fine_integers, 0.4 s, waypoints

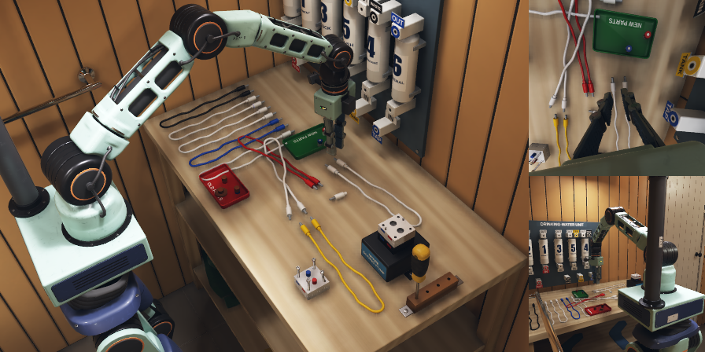R 653 18 941, -1 0 -100, 93 35 -1, 22. Base. Camera -32 -977 2037, 31 64 -70, 86 -50 -9
65328,1845,94097,-17821,-25826,80,2154,0,0,0

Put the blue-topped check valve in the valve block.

67201,11798,91892,-22310,-22103,-19,2154,-1,-14,0
